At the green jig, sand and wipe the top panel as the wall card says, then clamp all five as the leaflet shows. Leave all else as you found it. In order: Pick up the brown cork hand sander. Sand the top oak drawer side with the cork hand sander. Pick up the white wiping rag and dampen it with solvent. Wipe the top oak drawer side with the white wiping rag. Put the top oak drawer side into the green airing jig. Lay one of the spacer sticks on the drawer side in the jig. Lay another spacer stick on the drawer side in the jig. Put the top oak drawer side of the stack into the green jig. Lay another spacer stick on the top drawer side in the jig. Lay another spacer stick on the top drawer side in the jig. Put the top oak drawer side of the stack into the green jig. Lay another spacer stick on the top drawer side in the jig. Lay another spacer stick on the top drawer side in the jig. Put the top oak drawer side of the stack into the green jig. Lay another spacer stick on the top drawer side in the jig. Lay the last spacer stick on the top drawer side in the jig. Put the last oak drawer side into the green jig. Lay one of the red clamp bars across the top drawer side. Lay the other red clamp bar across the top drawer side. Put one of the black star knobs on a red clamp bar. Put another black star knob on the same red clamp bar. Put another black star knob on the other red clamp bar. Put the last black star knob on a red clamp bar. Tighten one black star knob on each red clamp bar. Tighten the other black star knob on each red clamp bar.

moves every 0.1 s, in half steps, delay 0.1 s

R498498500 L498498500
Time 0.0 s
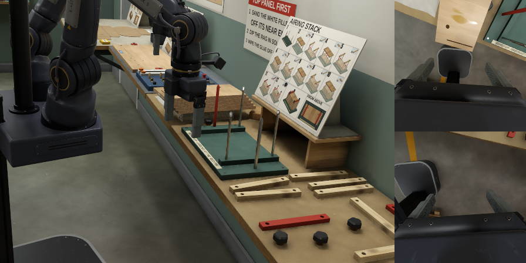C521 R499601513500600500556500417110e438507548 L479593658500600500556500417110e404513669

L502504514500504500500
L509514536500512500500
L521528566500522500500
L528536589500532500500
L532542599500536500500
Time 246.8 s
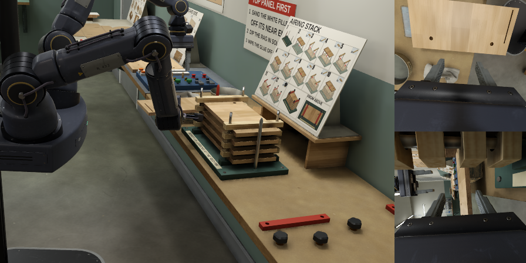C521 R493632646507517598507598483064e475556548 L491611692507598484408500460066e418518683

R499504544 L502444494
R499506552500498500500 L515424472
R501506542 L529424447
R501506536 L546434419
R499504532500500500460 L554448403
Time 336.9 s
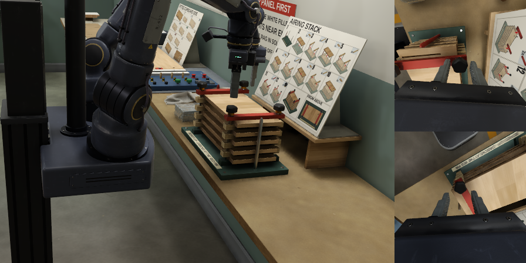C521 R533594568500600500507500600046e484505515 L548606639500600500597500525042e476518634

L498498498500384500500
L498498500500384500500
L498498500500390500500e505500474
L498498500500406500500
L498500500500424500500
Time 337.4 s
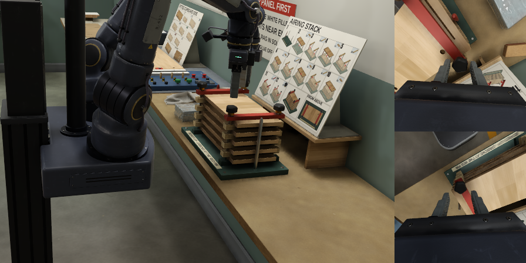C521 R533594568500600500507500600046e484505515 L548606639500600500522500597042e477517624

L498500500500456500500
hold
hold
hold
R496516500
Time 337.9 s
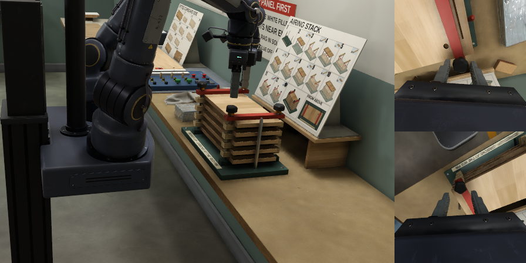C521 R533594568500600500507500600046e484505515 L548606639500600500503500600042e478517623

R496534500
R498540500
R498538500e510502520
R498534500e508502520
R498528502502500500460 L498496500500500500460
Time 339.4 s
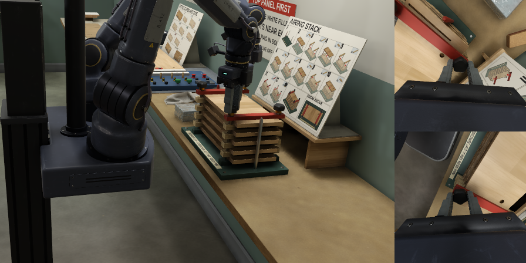C521 R533606568500600500576500565030e485505522 L548606639500600500572500570030e476517629

R498500502500622500500 L498500500500616500500
R500500502500620500500 L498500502500614500500
R500500502500620500500 L500500502500614498500
R500500502500622500500e483496534 L500500502500618498500
R500500502500620500500 L500500502500616500500
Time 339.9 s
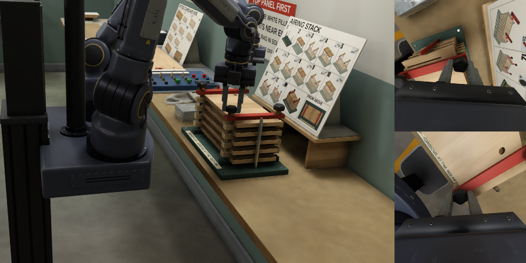C521 R533606568500600500593500462030e481504528 L548606638500600500596500472030e475518637

R500500502500618500500 L500500502500614498500
R500500502500620500500 L502500500500616498500
R500500502500622500500e477504544 L502500500500616500500
R500500502500620500500 L502500500500614498500
R500500500500620500500 L502500500500616498500
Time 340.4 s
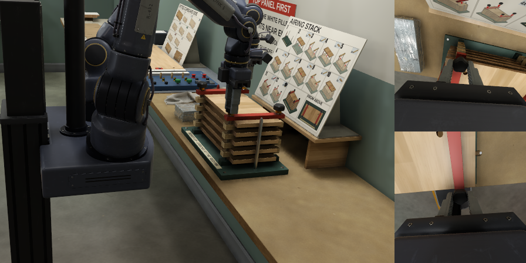C521 R532606568500600500511500401030e475504538 L548606639500600500526500403030e475520644

R500500500500620500500e473508557 L502500500500616498500
R500500500500620500500 L502500500500616498500
R500500500500622500500 L502500498500618498500
R500500500500620500500 L502500498500616498500
R500500500500618500500e473526571 L502500498500614498500
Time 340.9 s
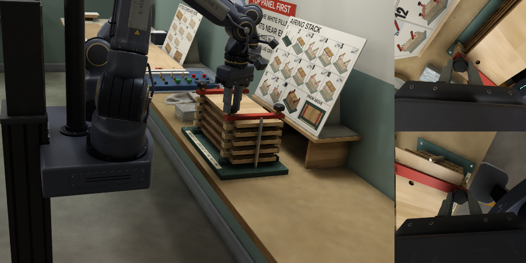C521 R533606568500600500417500444030e467507552 L548606639500600500429500430030e475523651

R500500500500620500500 L502500498500616498500
R500500500500622500500 L502500498498618500500
R500500500500620500500 L502500496500616500500e503522530
R500500500500618502500 L500500496500614498500
R500500500500620502500 L500500496500614498500
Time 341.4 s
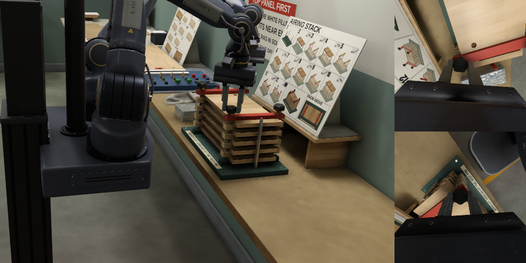C521 R533606568500600501407500537030e462514567 L548607639500600500401500516030e475526656

R500500500500620500500 L500500496500614500500
R500500500500614500500 L500500496500614500500
R498500500500600500500 L498500498500616500500
R498500500500580500500 L498500498500614500500
R498500500500544500500 L498500498500596500500
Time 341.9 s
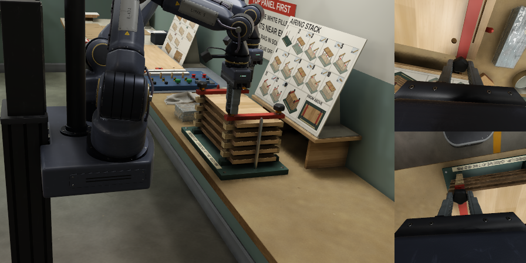C521 R533606568500600500480500598030e459526582 L548607639500600500464500593030e475531662

R498500500500516500512 L498500498500576500512
L498500498500544500500
hold
hold
hold
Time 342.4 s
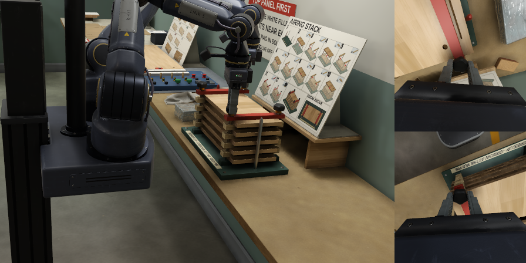C521 R533606568500600500493500600030e458528584 L548607639500600500508500600036e476533665

L498498500
hold
hold
hold
hold
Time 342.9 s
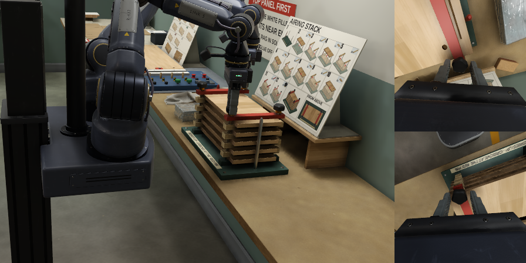C521 R533606568500600500493500600042e458528584 L548607639500600500508500600042e476533665

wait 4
R500500496 L498498496
hold
hold
hold
R498498498500472500500e504494494 L500498498500474500500
R498498498500442500500 L500498498500442500500
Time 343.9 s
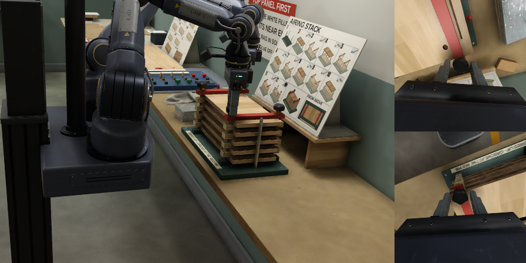C521 R533607568500600500491500600042e459528584 L548607639500600500506500600042e476533664

R498498498500414500500 L498498498500414500500
R498500496500394500500 L498498498500394500500
R498500496500386500500 L498498498500388500500
R500498498500384500500 L498498498500386500500
R498498498500386500500 L498498498500386500500
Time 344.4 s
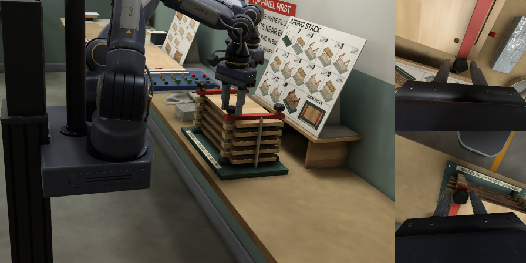C521 R533607568500600500424500566042e460519574 L548607639500600500436500577042e475529660

R498498498502384500500 L498498498500384500500
R498498498502384500500 L500498498500384500500
R500498500500384500500e523472440 L500498498500384500500e500490482
R500500500500386498500 L498498498500386500500
R498500500500384500500 L498498500500386500500
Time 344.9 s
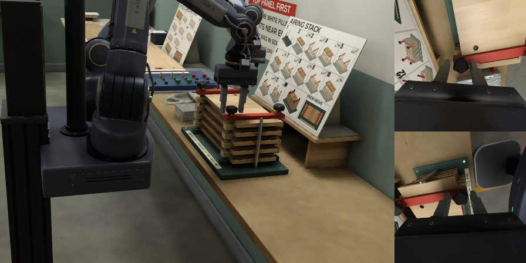C521 R533607568500600500409500458042e467508554 L549607639500600500403500474042e475525654

R498498498500382500500 L498498498500384500500
R498498498500384500500 L498498498500384500500
R498498498500386500500e527490451 L498498498500386500500
R498498498500382500500 L498498500500382500500
R498498500502384500500 L498500500498384500500
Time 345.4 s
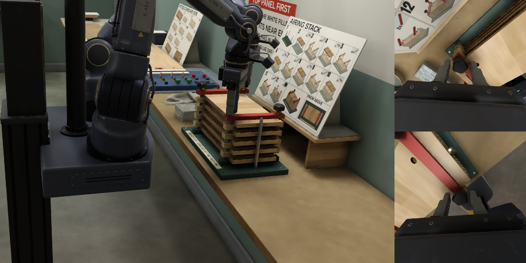C521 R533607568500600500481500402042e473505541 L548607638500600500464500407042e475522648

R498500500502384500500 L498500498498384500500
R498500498500386500500e521500470 L498498498500386500500
R498498498500386500500 L498498498500386502500
R498498500500384500500 L498498500500386500500
R498498500500384500500 L498498500500386500500
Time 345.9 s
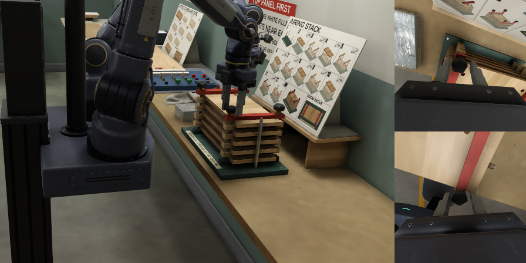C521 R533607568500600500576500435042e479504531 L548607638500600500563500422042e475519641

R498500500500382498500 L498498498500384500500
R498498500500384498500e514502480 L498500500498384500500
R498498498500384500500 L498500500500384500500
R498498500500384500500 L498498500500384500500
R498500498500384500500 L498498498500384500500
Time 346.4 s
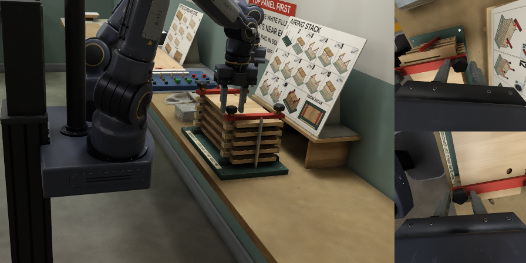C521 R533607568500600500594500533042e484505524 L548607639500600500599500514042e476518634

R498500500500384500500 L498498500500384500500
R498500500500382500500e510504490 L498500500500384500500e507502474
R498498500500386500500 L498498498500390500500
R496498500500384500500 L498498500500404500500
R498498498502386500500 L498498500500424500500
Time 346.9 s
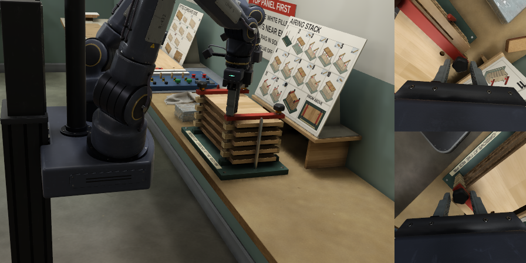C521 R533607568500600500519500598042e487506520 L548607639500600500539500592042e477517626

R498498498502404500500 L498498500500458500500
R498496500500422500460 L498496500500484500460
R498498502500454500460 L498498500500498500460
R498500502500484500460 L498500500500500500460
R498502500 L498502500500500500468
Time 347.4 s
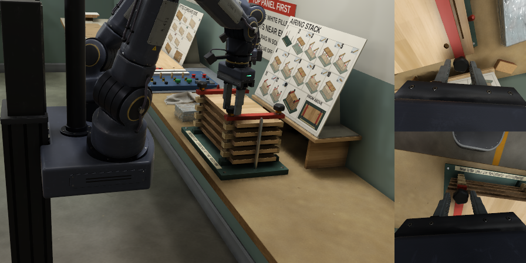C521 R533606568500600500445500583042e489507517 L548606639500600500503500600032e478517623

hold
R500500498500500498469
hold
hold
hold
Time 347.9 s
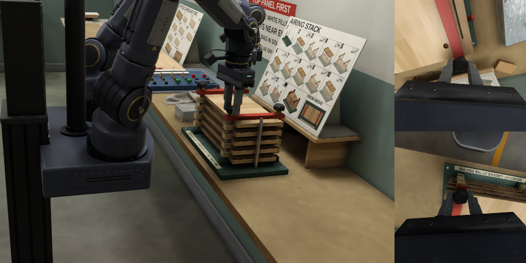C521 R533607568500600500444500583030e489507517 L548606639500600500503500600030e478517623

hold
R500500498500506500500 L498502498500506500500
R500500498500528500500 L498502498500528500500
R500500498500558500500e492496512 L498502498500556500500
R500500498500588500500 L498502498500588500500
R500500498500608500500 L498502498500606500500
R498500498500618500500 L498502498500616498500
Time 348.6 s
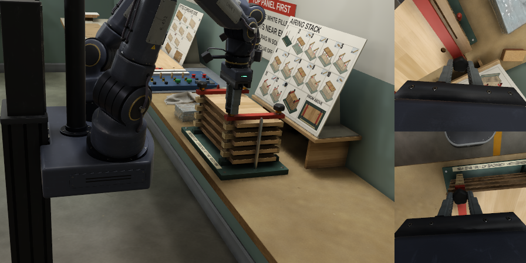C521 R533607568500600501477499597030e488506519 L548606639500600500538500593030e477517626

R498500498500618500500 L498502500500618498500
R498500498500616500500 L498502500500618500500
R500500498500618502500e488496524 L498502500500620500500
R500500498500618502500 L500502500500618498500
R500500498500616500500 L500502500500616498500
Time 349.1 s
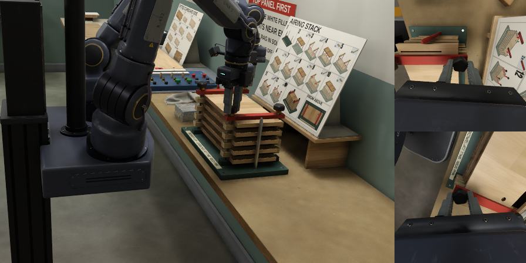C521 R533607568500600501580500559030e484505523 L548606638500600500600500503030e476518636

R500500498498616500500 L500502500500616498500
R500500498498618500500 L500502500500618498500
R500500498500618500500e483498532 L502502500500618498500
R500500498500614502500 L502502500500616498500
R500500498500618502500 L502502500500618498500
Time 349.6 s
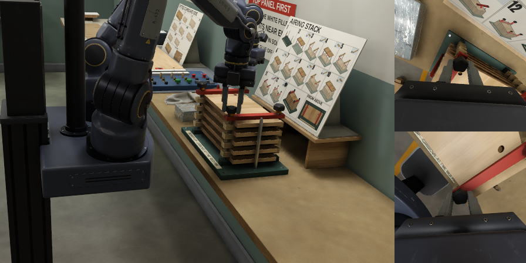C521 R533607568500600501595500470030e481504528 L548606639500600500563500422030e475519641

R500500498500620502500 L502502498500620498500
R500500498500616500500e479502540 L502502498500618498500
R500500498500618500500 L502502498500618500500
R502500498500618500500 L502502498500618500500
R502500498500616500500 L502502496500616498500
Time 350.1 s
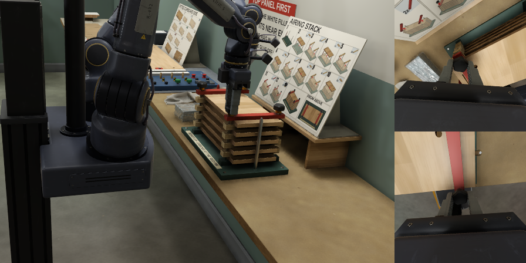C521 R532607568500600500509500400030e474504539 L548606639500600500454500411030e475522650

R502500498500616500500e473510557 L502502496498616498500
R502500498500618500500 L502502496498618498500
R502500498500618500500 L502502496498618498500
R502500496500616500500 L502502496500618500500
R500500496498616500500 L500502494500618498500e503520528
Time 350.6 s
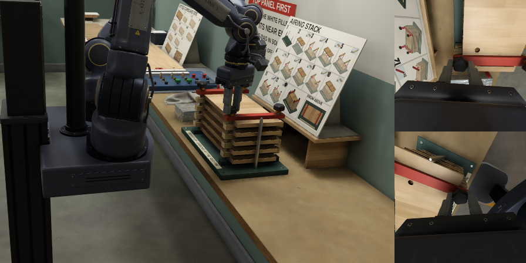C521 R533607568500600501424500435030e469507550 L548607639500600500401500484030e475525655

R500500496498618500500 L500502494500618498500
R500500496498616500500e476538576 L500502496500618500500
R500500496498618500500 L500502496500620500500
R500500496498618500500 L498502496500620500500
R500500496500618500500 L498502496500616500500
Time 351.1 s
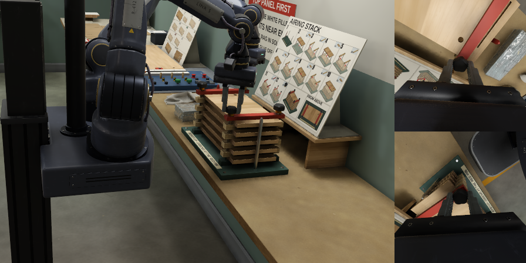C521 R533607568500600501409500542030e461517570 L548607639500600500444500583030e476531662

R500500496500618500500 L498502496500600500500
R500500496500616502500 L498502496500578500500
R500500496500600502500 L498502498500546500500
R500500496500578500512 L498502498500520500512
R500500498500544500500
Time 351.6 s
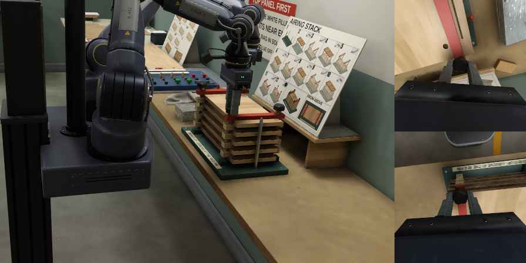C521 R533607568500600501483499599030e459527583 L548607639500600500508500600030e476533664

hold
hold
hold
hold
R498500498500472500500e502494494 L498498498500472500500
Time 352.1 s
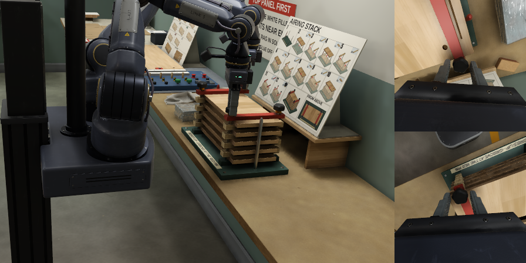C521 R533607568500600501496499600042e459528584 L548607639500600500509500600042e476533664

R498500498500442500500 L498498498500442500500
R498498498500412500500 L498496498500414500500
R498498498500394500500 L498498496500396500500
R498498498500384500500 L500498498500384500500
R498500498500382500500 L500498498500384500500
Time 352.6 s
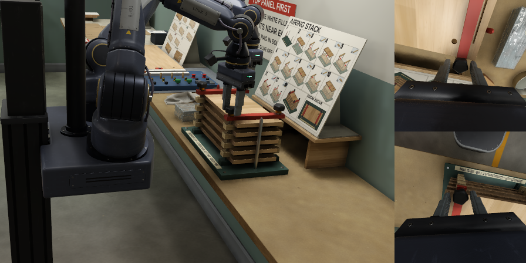C521 R533607568500600500435500576042e460522577 L548607639500600500445500584042e475530662

R498498498500382500500 L500498498500384500500e498488484
R498498498502384500500 L498498498500384500500
R500498498502382500500 L498498498500382500500
R500500498500386498500e523472440 L498498498500386500500
R500498498500382498500 L498500498500384500500
